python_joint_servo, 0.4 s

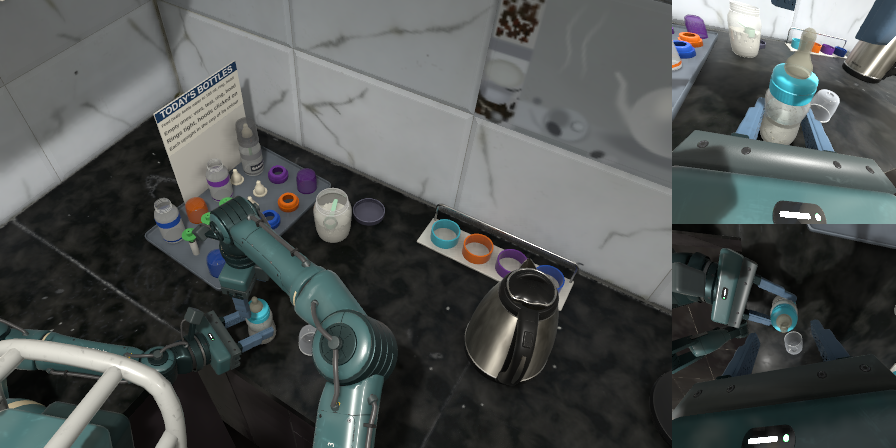R joints 113 -9 -110 62 122 -82 146, 476 99 153, 0 0 -100, 99 14 0, 72. L joints 50 56 -85 126 -24 -41 -91, 474 100 47, 84 -49 -25, -50 -86 0, 49. Torso joints 354. Base. Camera 47 -276 998, 58 27 -77, 40 -92 -2
right.servo_j([1.978, -0.155, -1.921, 1.078, 2.128, -1.429, 2.552])
right.gripper.move(0.072)
left.servo_j([0.870, 0.986, -1.487, 2.207, -0.426, -0.718, -1.596])
left.gripper.move(0.049)
torso.move(0.354)
base.move(0.000, 0.000, 0.000)

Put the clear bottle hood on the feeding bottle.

right.servo_j([1.988, -0.018, -1.875, 1.188, 2.073, -1.470, 2.269])
left.servo_j([0.872, 0.987, -1.491, 2.203, -0.418, -0.714, -1.598])
left.gripper.move(0.043)
